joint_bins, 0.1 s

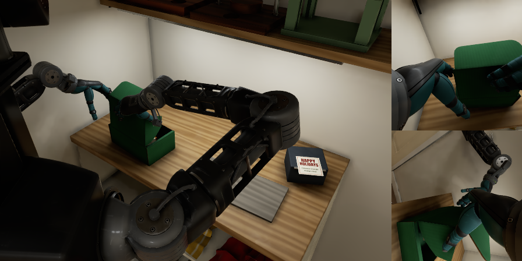R joints 108 47 -110 108 90 -30 -34, 585 -81 178, 56 1 -83, 5 100 5, 96, tips 16 -15 122, 21 104 125, 4 107 125, -13 107 121. L joints 64 28 -50 82 68 -65 27, 657 49 173, -10 -41 -90, -93 37 -6, 96, tips 15 12 123, 20 -107 124, 4 -106 126, -12 -107 122. Torso joints 425. Base. Camera -278 -326 778, 80 4 -60, 5 -100 0

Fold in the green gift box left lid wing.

123 129 133 122 142 125 115 255 128 128 128 128 128 128 128 128 128 128 128 128 128 125 127 124 127 130 126 255 128 128 128 128 128 128 128 128 128 128 128 128 128 128 128 128
